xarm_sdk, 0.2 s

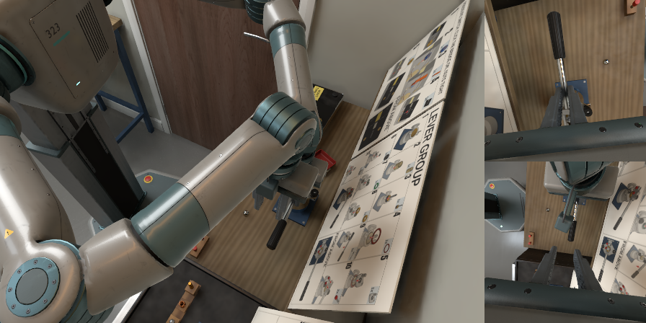R 634 -211 317, 0 0 -100, 98 -20 0, 37. L 682 -83 143, 9 -8 -99, -97 20 -11, 13. Base. Camera 661 -497 903, -16 54 -83, 96 29 0
right.set_servo_cartesian([633.6, -210.9, 316.8, -179.8, -0.2, 78.3])
right.set_gripper_position(244)
left.set_servo_cartesian([682.4, -82.7, 142.5, -173.9, -3.5, -102.0])
left.set_gripper_position(84)
base.move(0.0, 0.0, 0.0)

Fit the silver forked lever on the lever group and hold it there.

right.set_servo_cartesian([633.6, -210.8, 316.9, -179.9, -0.2, 78.4])
left.set_servo_cartesian([680.3, -82.7, 141.3, -173.8, -3.8, -102.0])
left.set_gripper_position(0)
